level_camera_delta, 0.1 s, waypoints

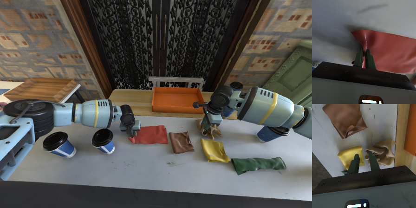R 273 490 327, 0 100 0, 6 0 100, 28. L -144 616 339, 4 100 0, 100 -4 1, 10. Base. Head 3 45. Camera 629, 0 71 71, 100 0 0

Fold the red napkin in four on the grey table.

R500500500500500500500 L505502500499500500497 B500500500 E502500
